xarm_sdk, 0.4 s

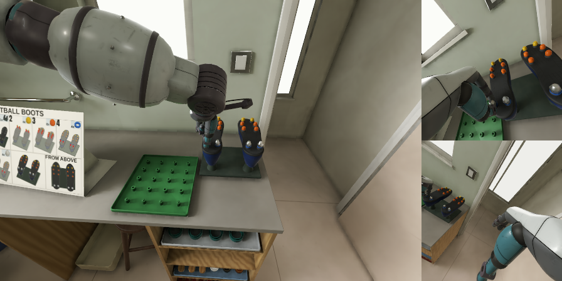R 468 -433 470, 0 0 -100, 100 0 0, 119, tips 21 -14 152, 30 130 154, 6 130 155. L 710 47 175, 1 2 -100, -96 -29 -2, 1, tips 20 -42 153, 24 -73 154, 9 -55 84. Base. Head 3 36. Camera 242 5 515, 81 4 -59, 5 -100 0
right.set_servo_cartesian([467.8, -432.7, 469.8, 179.8, 0.0, 90.0])
right.set_gripper_position(850)
right.move_thumb(21.3, -13.6, 151.9)
right.move_index(29.9, 129.6, 153.6)
right.move_middle(5.7, 130.3, 154.5)
left.set_servo_cartesian([709.5, 47.3, 174.7, -178.9, 1.0, -73.4])
left.set_gripper_position(9)
left.move_thumb(19.8, -42.4, 152.9)
left.move_index(24.0, -73.3, 154.3)
left.move_middle(9.0, -54.7, 83.7)
base.move(0.0, 0.0, 0.0)
head.move(3.0, 36.0)

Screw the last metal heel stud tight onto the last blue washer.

right.set_servo_cartesian([468.8, -432.9, 469.3, 179.9, 0.1, 90.0])
right.move_thumb(21.2, -13.5, 151.9)
right.move_index(30.0, 129.5, 153.6)
left.set_servo_cartesian([712.9, 47.2, 174.6, -179.0, 0.3, -115.0])
left.set_gripper_position(4)
left.move_thumb(23.6, -63.6, 145.5)
left.move_index(26.9, -54.8, 147.5)
left.move_middle(9.0, -55.2, 79.2)
base.move(0.0, -0.1, 0.0)
